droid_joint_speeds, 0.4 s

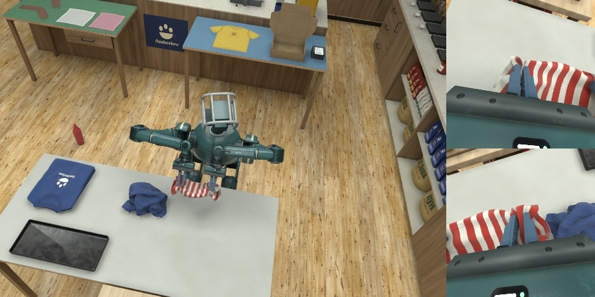R joints 132 40 -91 121 -91 89 82, 429 -119 1096, 67 0 -74, -1 -100 0, 13. L joints 138 26 -96 114 93 -84 -92, 426 49 1098, 67 -1 -74, 0 -100 1, 4. Torso joints 267. Base. Camera 1466 187 2618, -66 -6 -75, -18 98 7

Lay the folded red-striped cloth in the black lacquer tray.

[0.00, 0.00, 0.00, 0.00, 0.00, 0.00, 0.00, 0.94, 0.00, 0.00, 0.00, 0.00, 0.00, 0.00, 0.00, 0.95, 0.000, -0.002, -0.168, 0.001]
